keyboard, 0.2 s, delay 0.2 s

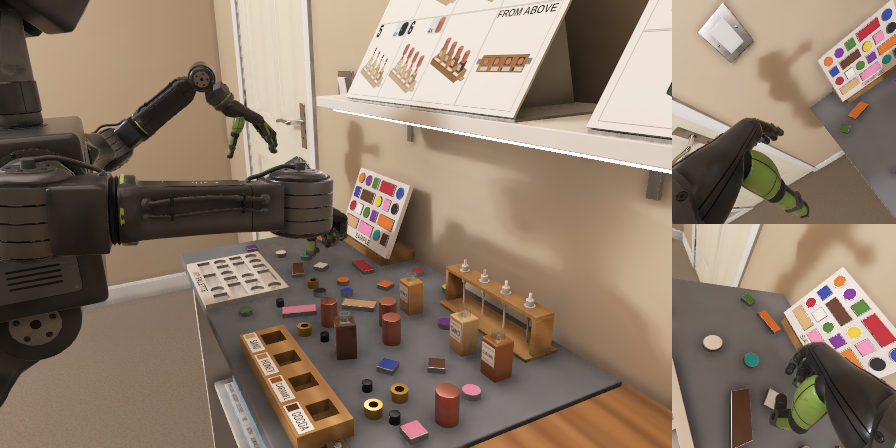R -46 415 1071, 1 100 0, 51 0 86, 18, tips 16 24 106, 17 70 107, 6 44 74, -10 41 66, -21 39 60. L -229 232 1352, 1 100 0, -91 1 -41, 96, tips 15 12 123, 21 -106 124, 4 -106 125, -13 -107 122, -28 -104 102. Base. Camera 448, -1 31 95, 100 4 0

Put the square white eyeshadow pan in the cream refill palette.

R> a1 f6 s1 x1
